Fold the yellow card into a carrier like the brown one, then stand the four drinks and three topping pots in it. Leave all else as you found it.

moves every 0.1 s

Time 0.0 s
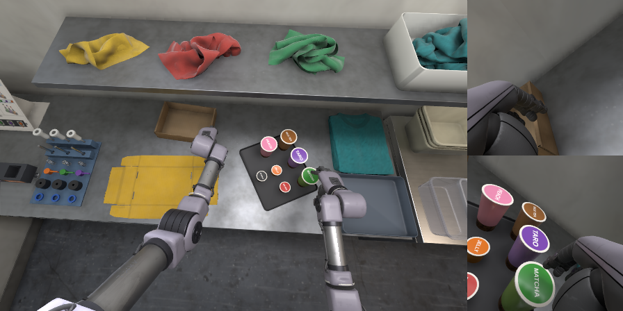C569 R585707296500600500505500600096t515488623i526605624m505606625r484606622l460602603e570653193 L475720349500600500495500400096t515512623i526395624m505394625r484394622l460398603e466640252 E503569

hold
B499502500
B495508500
B489515500
B483524500
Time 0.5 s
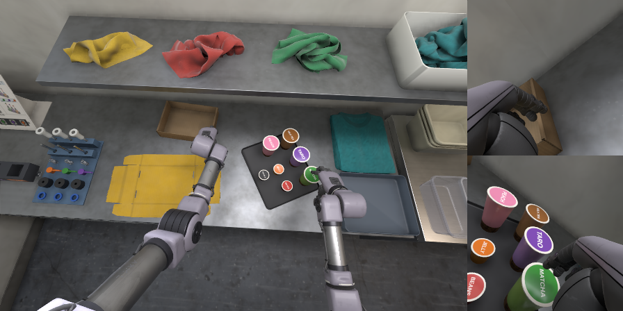C569 R585707297500600500505500600096t515488623i526605624m505606625r484606622l460602603e571653194 L475720349500600500495500400096t515512623i526395624m505394625r484394622l460398603e467640253 E503569

B478531500
B473538500
B469544500
B466549501
B463553501
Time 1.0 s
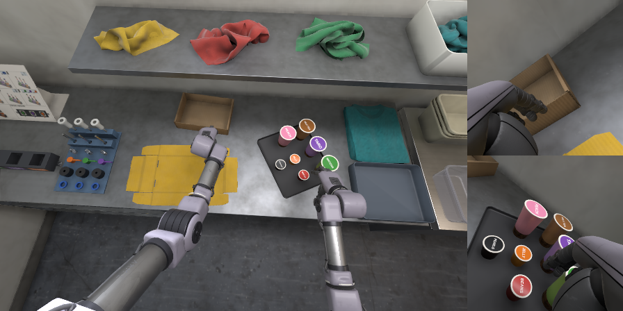C569 R585707296500600500505500600096t515488623i526605624m505606625r484606622l460602603e573653195 L475720349500600500495500400096t515512623i526395624m505394625r484394622l460398603e469640254 E503569

B461556500
B459558500
B458560500
B458560500
B459559500
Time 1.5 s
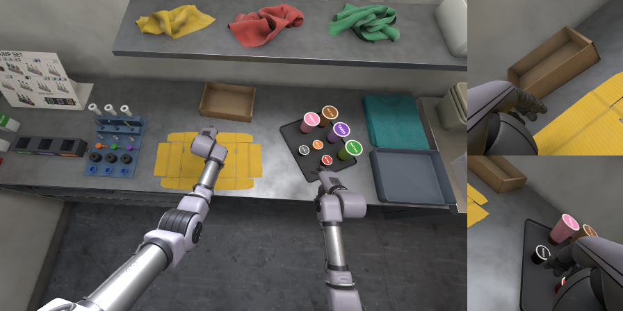C569 R585707296500600500505500600096t515488623i526605624m505606625r484606622l460602603e573653195 L475720349500600500495500400096t515512623i526395624m505394625r484394622l460398603e469640254 E503569

B461555501
B463553501
B466549500
B469544500
B474536500
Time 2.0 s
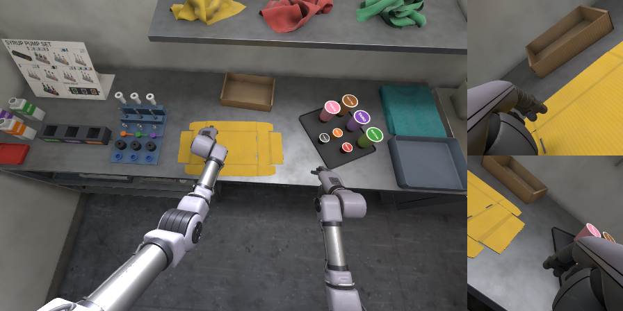C569 R585707296500600500505500600096t515488623i526605624m505606625r484606622l460602603e572653194 L475720349500600500495500400096t515512623i526395624m505394625r484394622l460398603e468640253 E503569

B479529500
B484523500
B490515500
B495507500
hold
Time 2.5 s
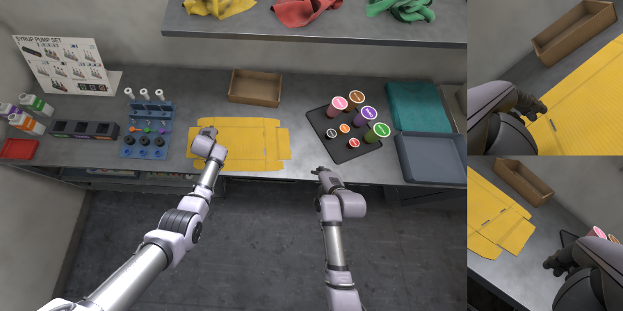C569 R585707296500600500505500600096t515488623i526605624m505606625r484606622l460602603e570653193 L475720349500600500495500400096t515512623i526395624m505394625r484394622l460398603e466640252 E503569

hold
hold
hold
hold
R489493515501493500500 L494489499501507499500
R478485531503486501500 L488477498502514499500
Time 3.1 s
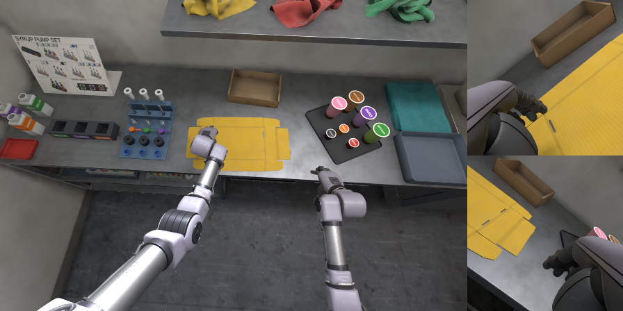C569 R584706298500600500502500600096t515488623i526605624m505606625r484606622l460602603e569653195 L475719349501600500492500400096t515512623i526395624m505394625r484394622l460398603e465640251 E503569

R472480541504482502500 L484470499504518499500
R474481539503482501500 L486470498503519498500
R473481539503481501500 L487471496503519498500
R473482538503482501500 L486471498503518498500
R473481539504482502500 L486470498503519498500
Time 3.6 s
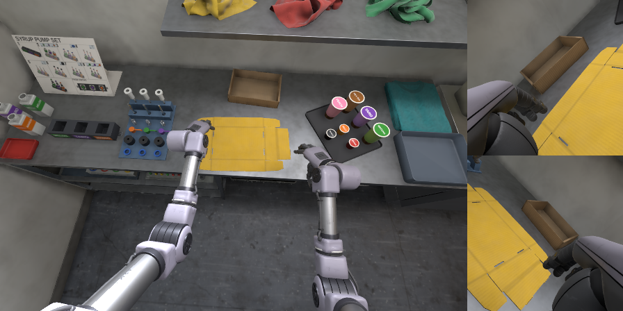C569 R571697317497600505472494596096t515488623i526605624m505606625r484606622l460602603e564654215 L468705348503600506464506407096t515512623i526395624m505394625r484394622l460398603e458646244 E503569

R474481539504482502500 L486470498503519498500
R474481539503482501500 L486471498503518498500
R473481539503482501500 L485472497502518498500
R473481539503482502500 L484471498502518498500
R475483536503484502500 L486473499502517499500
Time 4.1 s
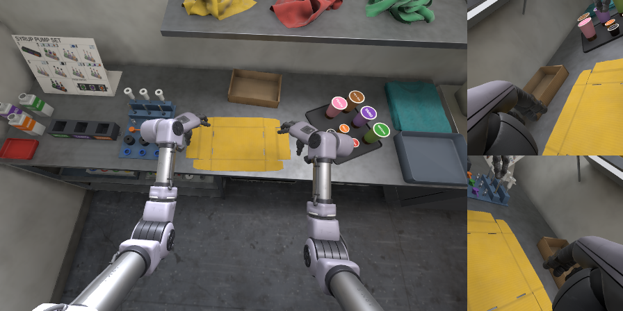C569 R555687339492599510441487580096t515488623i526605624m505606625r484606622l460602603e559648238 L461688347509599509433513427096t515512623i526395624m505394625r484394622l460398603e446646246 E503569

R485489523503490501500 L491482499502511499500
R493495509
R500501499500499500500
hold
hold
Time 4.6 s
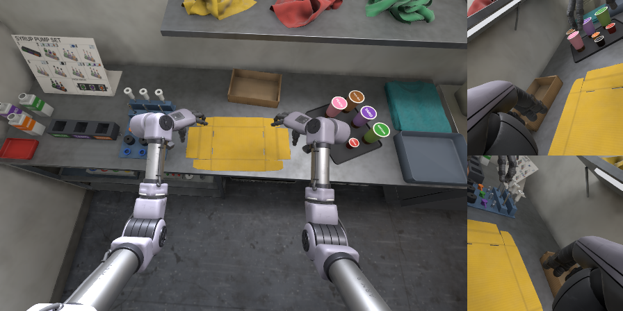C569 R551684345490599511433485573096t515488623i526605624m505606625r484606622l460602603e558644245 L458684346511599510427515434096t515512623i526395624m505394625r484394622l460398603e441646248 E503569

hold
L500500500
hold
R501500500
hold
hold
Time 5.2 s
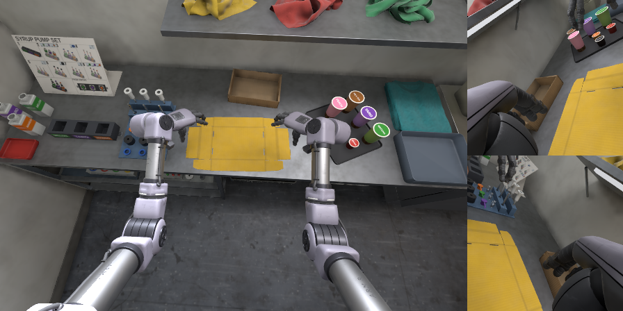C569 R551684345490599511434485573096t515488623i526605624m505606625r484606622l460602603e559644245 L458684346511599510427515434096t515512623i526395624m505394625r484394622l460398603e441645248 E503569

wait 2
Rt517509502i501507497m500503500r500501500
Rt548539497i502520490m500516497r499508497l500502499
Rt559569479i503529482m500529491r498521491l499507496
Rt537588459i504531476m500537482r497526486l497514489
Rt498579456i502519482m500529481r497527482l497515487
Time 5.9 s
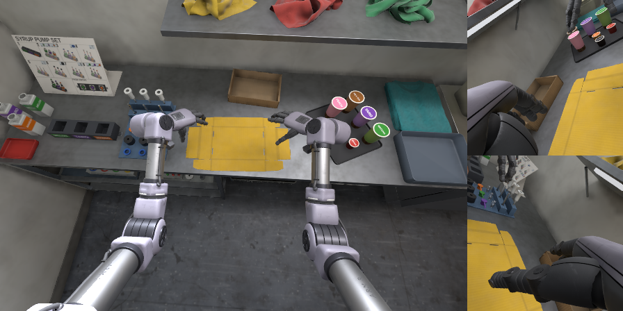C569 R551684345490599511434485573068t579552605i529634608m505636617r482626614l459608599e558644245 L458684346511599510427515434096t515512623i526395624m505394625r484394622l460398603e441645248 E503569

Ri501509490m500515489r498517486l497514486
Rm500507493r499510490
Rt491507497i500502498
Rt493505498m500503496 Lt512495501i501491496m500490498r499491497l499495497
Rm500503496 Lt519487501i501493497m500483495r498484494
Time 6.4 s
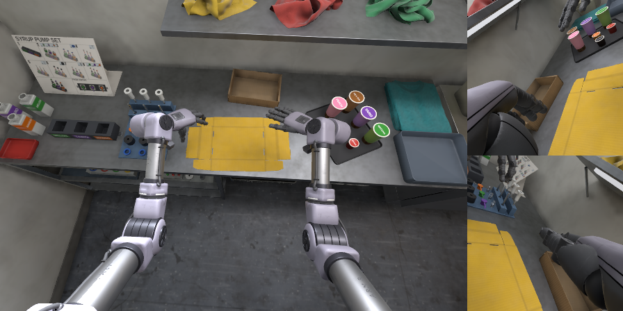C569 R551684345490599511434485573030t559602576i530643597m505651605r480644598l456619589e558644245 L458684346511599510427515434096t518511624i526393624m505392625r484392621l460397603e441645248 E503569

Lt519474502i501493497m500484495r498484493l499495497
Lt518465500i501493497m500484493r498485492l499495496
Lt516471498i501493497m500484492r498486490l499495496
Lt514475495i501494496m500485491r499486489
Lt513486494i501494496m500489493r499487488l499495496
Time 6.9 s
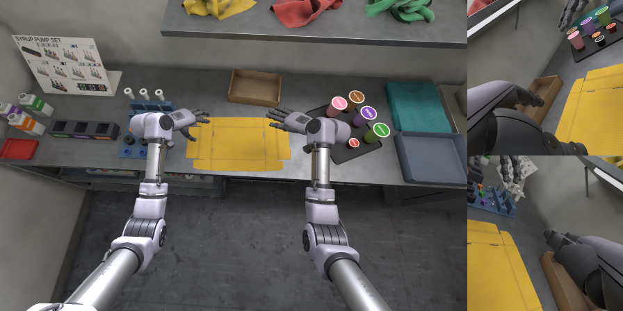C569 R551684345490599511434485573028t555604575i530643597m505651605r480645598l456620589e558644245 L458684346511599510427515434082t548471623i527383619m505364614r481366607l459391599e441645248 E503569

Lt512490493i501493495m500492495r499491491
Lt512495494i501489493m500495497r499494494l499496496
Lt512497494i501489492m500496498l499496496
Lt512497494i501490492m500496498r500498499l499496496
Lt511497493i501492493m500496498
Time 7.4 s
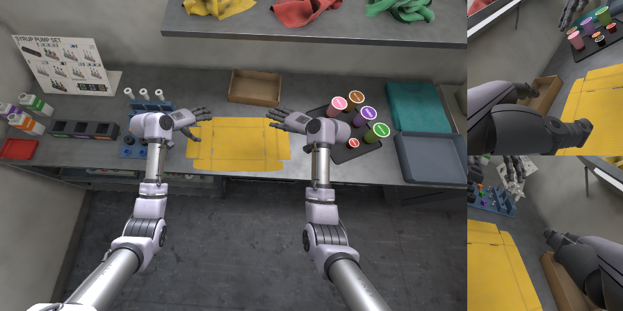C569 R551684345490599511434485573028t555604575i530643597m505651605r480645598l456620589e558644245 L458684346511599510427515434084t567460613i529369609m505354608r480355597l458388596e441645248 E503569

Lt510496492i501491491m500495496l499496496
R500501500 Lt510496492i501491491m500495496l499496496
R500503500 L500502500t510496492i501494493m500496496l499496496
R500507499e500507499 L500506500t509496491l499496496e500506501
R500511499e500513499 L500512500t509496491m500499499l499496496e500512501
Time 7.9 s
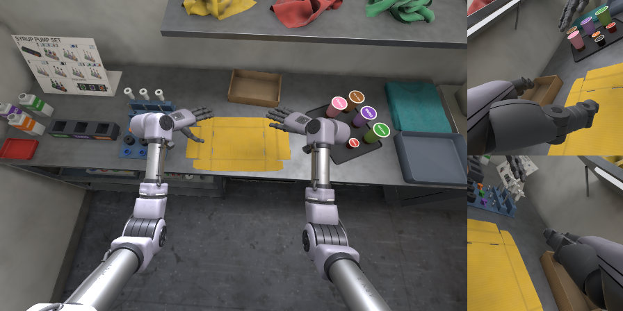C569 R551684345490599511434485573028t555604575i530643597m505651605r480645598l456620589e558644245 L458684347511599510427515434086t583454600i530358598m505347603r480355598l458386594e441646248 E503569

R500516499e500518500 L500516500t508496490i500499499l499496496e500517501
R500519501e500520500 L500519500t508496490l499496496e500519501
R500524501e500522500 L500523500t507495490l499496496e500522500
R500527500e500523500 L500528499t507495489l499496496e500522500
R500526499e500522499 L500527500t506495489l499496495e500522500
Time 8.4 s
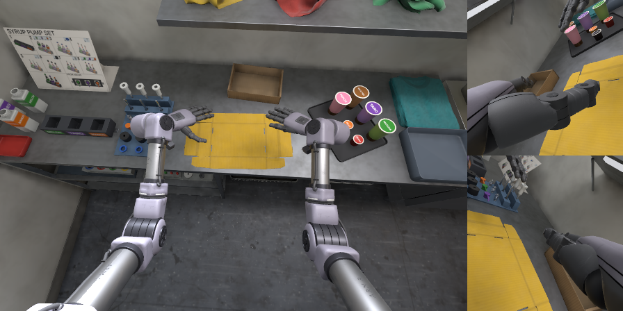C569 R551685345490599511434485573028t555604575i530643597m505651605r480645598l456620589e559644245 L458685346511599510427515434080t596447584i530357597m505347602r480355598l456381589e441646248 E503569

R500523500e500522499 L500523500t505495489l499496495e500521501
R500521500e500521500 L500520500t504494488l499496495e500521501
R500519500e500521500 L500520500t504494488e500521501
R500521500e500522500 L500521500t503494488e500521501
R500522500e500521500 L500522500e500521501
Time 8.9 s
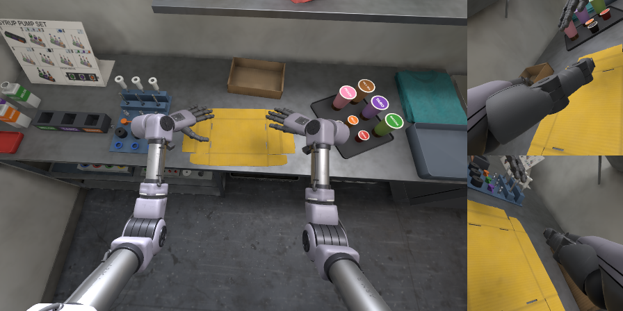C569 R551686345490599511434485573028t555604575i530643597m505651605r480645598l456620589e559644245 L458685346511599510427515434071t603438566i530357597m505347602r480355598l455376583e441646248 E503569

R500522500e500522500 L500522500e500521501
R500520500e500521500 L500520500t500499499e500521501
R500521500e500521500 L500521500e500521501
R500521500e500522500 L500521500e500521501
R500521500e500522500 L500521500e500522500
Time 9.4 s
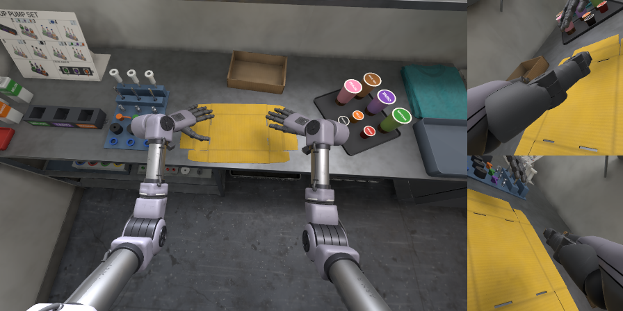C569 R551686345490599511434485573028t555604575i530643597m505651605r480645598l456620589e559644245 L458686347511599510427515434069t604435562i530357597m505347602r480355598l455376583e441645248 E503569

R500521500e500522500 L500521500e500521501
R500520500e500521500 L500520500e500521501
R500521500e500521500 L500521500e500521500
R500522500e500522500 L500522500e500521500
R500522500e500521500 L500522500e500521500
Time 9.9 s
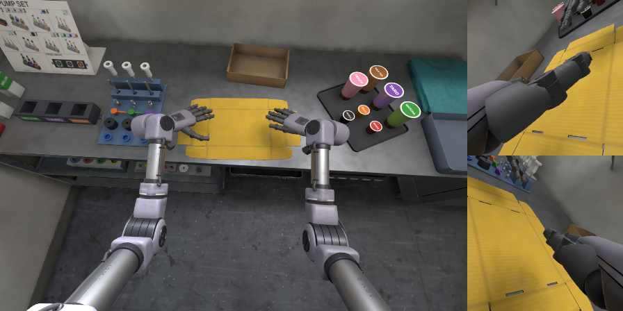C569 R551686345490599511434485573028t555604575i530643597m505651605r480645598l456620589e559644245 L458685347511599510427515434069t604435562i530357597m505347602r480355598l455376583e441645248 E503569

R500521500e500522500 L500522500e500521501
R500520500e500521500 L500520500e500521501
R500521500e500521500 L500520500e500521500
R500521500e500521500 L500520500e500521500
R500520500e499521500 L500521500e500521500
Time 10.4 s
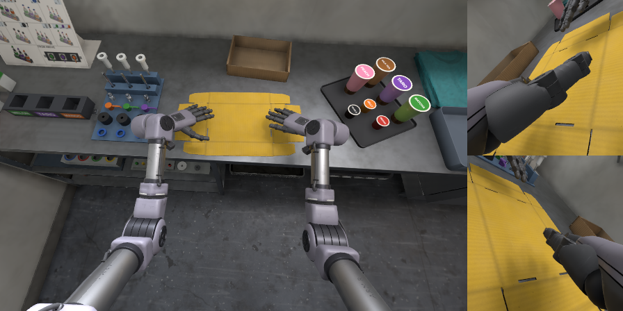C569 R551686345490599511434485573028t555604575i530643597m505651605r480645598l456620589e559644245 L458685347511599510427515434069t604435562i530357597m505347602r480355598l455376583e441645248 E503569

R500520500e499521500 L500520500e500521500
R500519500e500521500 L500520500e500521501
R500517500e500521500 L500517500e500521501
R500512500e500518500 L500512500e500517501
R500508500e500511500 L500507500e500511501
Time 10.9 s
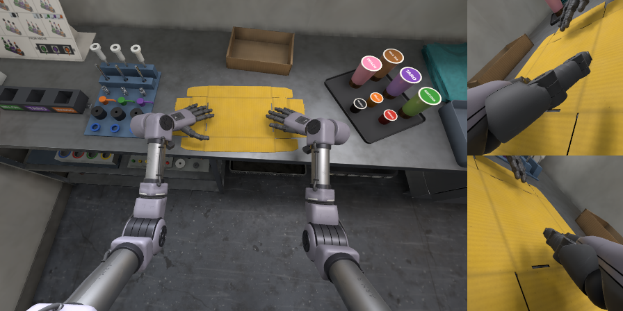C569 R551684345490599511434485573028t555604575i530643597m505651605r480645598l456620589e559644245 L458684347511599510427515434069t604435562i530357597m505347602r480355598l455376583e441645248 E503569

hold
hold
R500512502 L500513502
R500523504 L501525503
R500525502 L501525502
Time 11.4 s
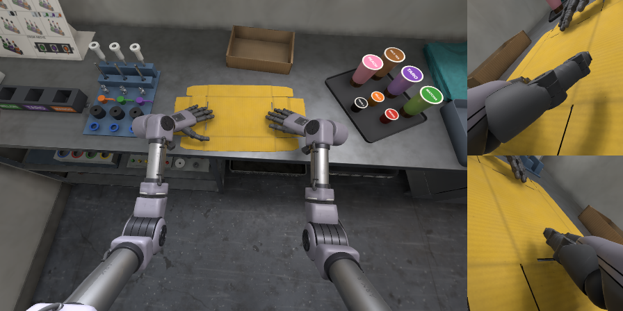C569 R551688345490599511434485573028t555604575i530643597m505651605r480645598l456620589e559644245 L458688347511599510427515434069t604435562i530357597m505347602r480355598l455376583e442645249 E503569

R500518501m500501498 L501518501
R500513498m500496504 L500511499499500500500m500503503
R500510497m500496505 Li500502502m500506506r500500499
Ri500499500m500495505 L499507497i500504504m500508509r500499498
Rm500495505 Li499505506m500512513r500500499
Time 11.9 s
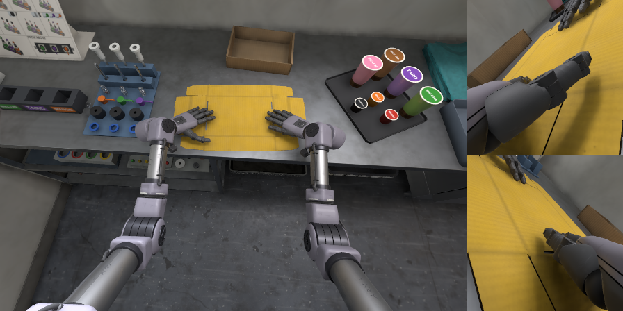C569 R551691347488598515434481573031t555604575i530644596m505656599r480646597l456620589e559644245 L459692348514598512427518434071t604435562i530356595m505344598r480353595l455376583e441645248 E503569

R500507495i500499501m500495505 L499506495i499506507m500510512r500503503
R500505487i500499502m500494505r500498502 L499504489i499507508
R500503477i500500501 L499503480i499507508m500511512r500501502
R500504463i500499502m500495503 L499504467i499506506m500512512
R501504454i500498502m500497501 L499506459i500504504m500510510
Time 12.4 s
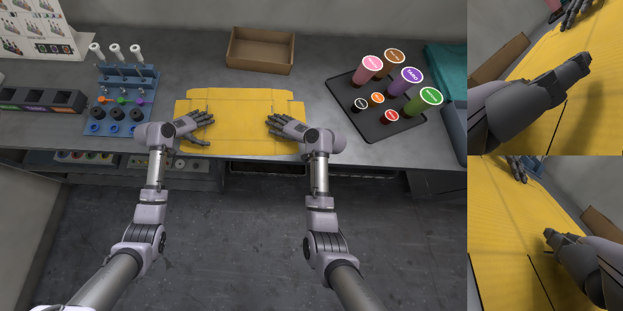C569 R551691340489598514434482573031t555604575i530644596m505655599r480645597l456620588e559648238 L459690343513598512427518434067t604435562i530359600m505347603r480355597l455376583e441648242 E503569

R501505450i500499500m500496503 L499507456i500501500m500508508
R501504451m500496504 L499507457i500498497m500507506
R501504452i500498502m500496505 L499506458i500496495m500506505
R501504453m500496506r500498503 L500506459i501495495
R501504461r500497503 L500505466i500497497m500507508
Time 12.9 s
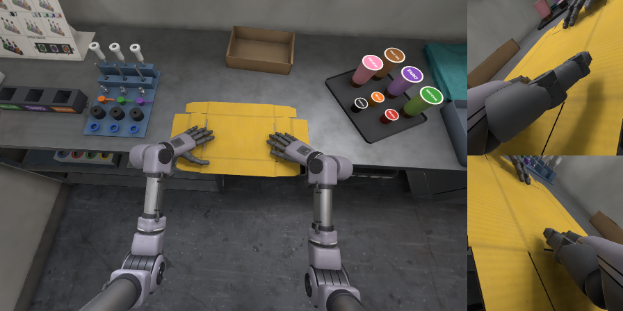C569 R551691317489599513434483573031t555604575i530644595m505655598r480646596l456620588e560654216 L459691323513598512427518434070t604435562i531355595m505346600r480355597l455376583e441654223 E503569

R500503471i500498503m500495507 L500503475i500501501m500506508r500501501
R500497483 L499496485i500503503m500505507r500502502
R500487491i500498503m500495507r500497503 L499487492m500507508r500503503
R500471496m500497504r500499502 L500471497i500501501m500508508r500501501
R500458500i500500499m500499502r500501499 L500458501m500504504r500499499
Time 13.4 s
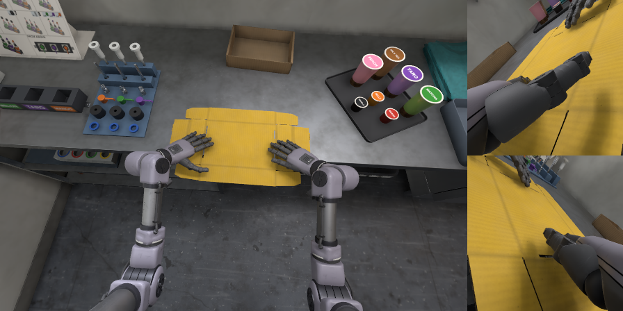C569 R551685310489599512434484573028t555604575i530642599m505651605r480643599l456620588e561655210 L459685316512599510427516434066t604435562i530357596m505352607r480357599l455376583e441654219 E503569

R501458501i500501499m500502498r500502498 L500458502m500497497
R500467500i500501498m500502498 L500467500m500495494
R500482500m500502498 L500482499m500495495
hold
Lm500499499
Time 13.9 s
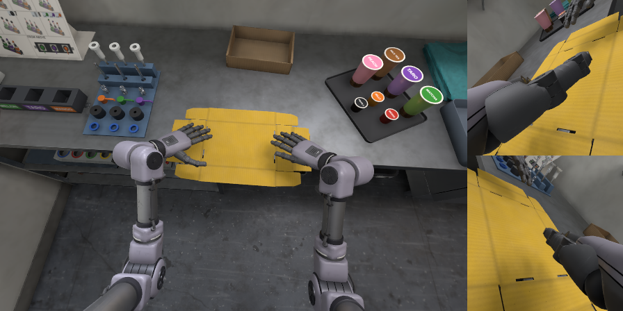C569 R551671310490599511434485573029t555604575i530643597m505654602r480644598l456620588e562654214 L459671317511599510427515434069t604435562i530357597m505346602r480356598l455376583e441654223 E503569

hold
hold
R500500500
L500500501
hold
R500500501
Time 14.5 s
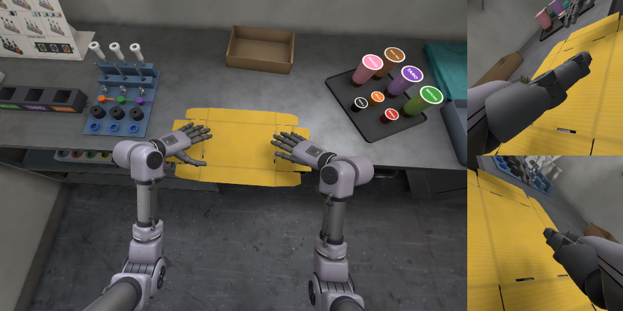C569 R551671310490599511434485573029t555604575i530643597m505654602r480644598l456620588e562654214 L459671317511599510427515434069t604435562i530357597m505347602r480356598l455376583e441654223 E503569

hold
hold
hold
R494500519498504501500 L505500495501505498500t496520522i496534525m500547523r504542524l504520519
R489499539496508502500 L510500491502511497500t481537542i494552529m500554523r505545524l506527523
R484498552495510502500 L511499490502515496500t456546552i495549522m500548514r504540516l506526519
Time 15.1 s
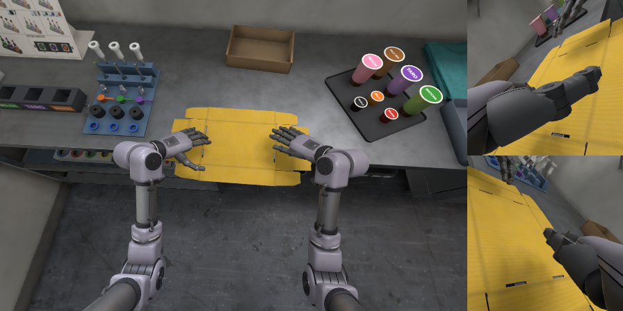C569 R550671315489599509437486576029t555604575i530643597m505654602r480644598l456620588e557653222 L461671315513599510424516437058t602446574i528374612m505372620r482377614l457385594e440654222 E503569

R485499551495510502500 L511498490502515495500t429537542i497530507m500521502r502518503l503515508
R486500550495510502500 L511500488502515495500t429520522i499515501m500510500r501511500l501507503
R487500549495510502500 L511500488502514495500t453506507i499511500m500508500r501510500l501505502
R486499549495510502500 L512500489501514495500t480499500i499511500m500509500r501511500l501507502
R486499551495511502500 L512500489501515495500t495496499i499511500m500510500r501511500l502509502
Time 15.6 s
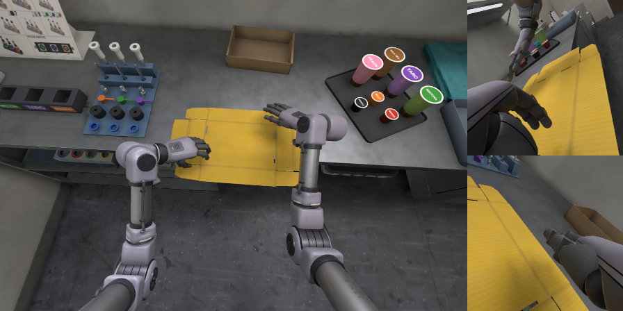C569 R542671340486599501451492587029t555604575i530643597m505654602r480644598l456620588e547644245 L467671310523597509412525460059t517489625i524420625m505409625r485411621l463408608e436654222 E503569

R486499550496511502500 L512499489502515496500t499493500i499511500m500511500r501511500l502510501
R487499550496511502500 L511499489502514496500t500491500i499511500m500511500r501511500l502510500
R486500550496510502500 L512499489501514495500t500491500i499511500m500511500r501511500l502510500
R487500548496510502500 L511500490501514495500t500491500i499506500m500511500r501511500l502510500
R492499531 L507499494501509497500t500490500i499506500m500511500r501511500l502510500
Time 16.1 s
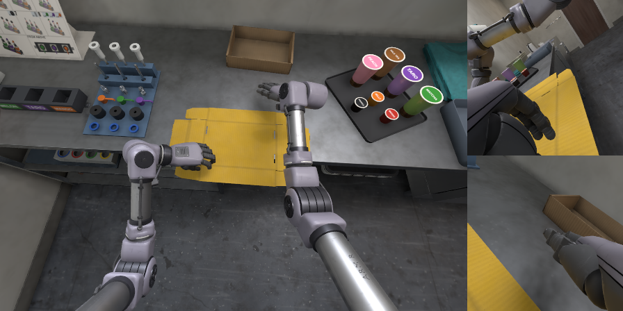C569 R534671367481598494469500595029t555604575i530643597m505654602r480644598l456620588e544625268 L474670303533594504407533487029t515477625i522438626m505428625r487430622l466426609e436653224 E503569

R498499512500503500500 Lt500490500m500511500r501511500l502510500
R500502500 Lt500495500i500502500m500505500r500505500l502510500
L500501499t501491497i499507498m500502499r500504500l502508500
R500500500500500500500 Lt500499500i500501500m500502500l500501500
Ri500499502l500501498 Lt500499500l500501500
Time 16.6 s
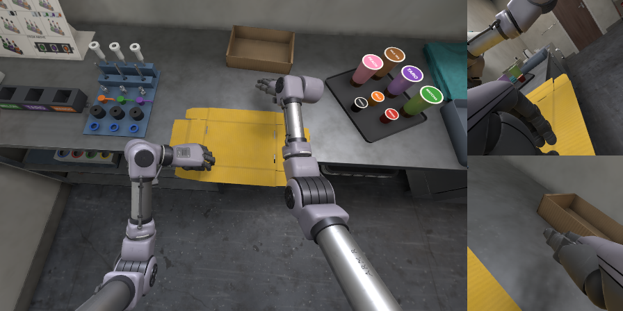C569 R533671370481598495472500596029t555604575i530643597m505654602r480644598l456620588e544622270 L475670303534594504407534489009t516465623i521444625m505437625r488441622l469439609e436653224 E503569

Rt502499501i498486511m500496504r500498502 Lt500489497i500505498m500503499l500501500
Rt505496502i496463516m500471516r502484512l501496503 Lt503473489i499514494m500507497
Rt508494503i495449508m500446515r504459516l505478510 Lt504467483i499517492m500509496
Rt505496503i496456497m500443503r505448507l509460506 Lt504476486
Rt503497502i498476494m500464495r504454496l509457496 Lt504480488i499514493m500505498
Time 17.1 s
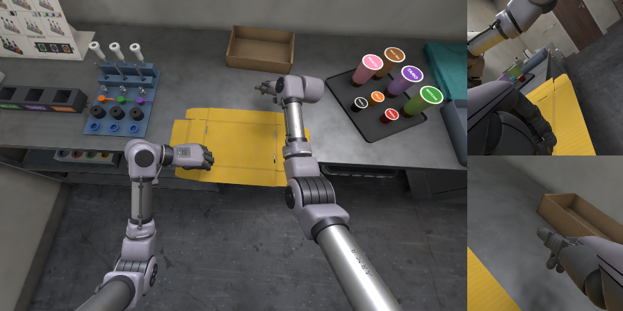C569 R534671370481598494472500596000t562599577i525591609m505601618r484604614l462595600e544622270 L475670303534594504407534489000t514451619i521446624m505445622r488441622l469440609e436653224 E503569

Rt502497502i499491497r502475493 Lt504482489i499514493
Ri500496498m500493497r501489496l502490495 Li499513494
Rl501497498
R500502500t501499501 L500504500t500516505i501494502m500496503
R500507499t501499500 L500513500t500517505
